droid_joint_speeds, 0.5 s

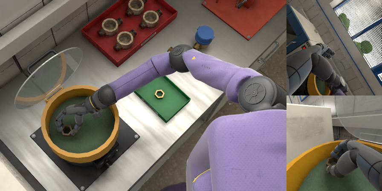R joints 47 47 -75 68 51 -3 73, 591 -304 174, 31 65 -69, 93 -34 9, 30, tips 17 18 105, 26 64 107, 7 64 107. L joints 17 27 -24 128 59 -32 84, 413 51 496, -3 -98 17, -100 4 8, 83, tips 17 11 104, 26 -92 107, 7 -92 107. Torso joints 607. Camera 394 113 1408, -6 -41 -91, -100 1 6

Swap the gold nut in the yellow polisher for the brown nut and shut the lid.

[0.01, -0.10, -0.13, -0.20, 0.02, 0.16, 0.00, 0.82, 0.000, -0.013, 0.006, 0.000, 0.010, 0.004, -0.001, 0.004, 0.002, 0.00, 0.00, 0.00, 0.00, 0.00, 0.00, 0.00, 0.00, 0.000, 0.000, 0.000, 0.000, 0.000, 0.000, 0.000, 0.000, 0.000, 0.000]
